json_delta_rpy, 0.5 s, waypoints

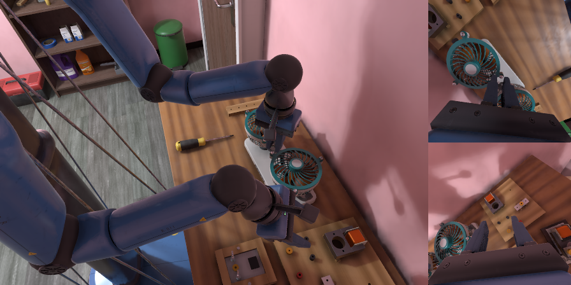R 480 -209 182, 61 -6 -79, -32 -93 -17, 51. L 479 23 178, 0 0 -100, -79 61 0, 14. Base. Camera 319 -440 768, 1 64 -76, 99 -11 -8

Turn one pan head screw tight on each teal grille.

{"right": {"position": {"x": 20.3, "y": 93.4, "z": -15.0}, "rotation": {"roll": 0.7, "pitch": 31.0, "yaw": 19.6}, "grip": 0.15}, "left": {"position": {"x": -6.0, "y": 36.9, "z": -14.0}, "rotation": {"roll": 0.0, "pitch": 0.1, "yaw": 63.0}}, "base": {"forward": 0.0, "left": -0.5, "turn_left": 0.0}}
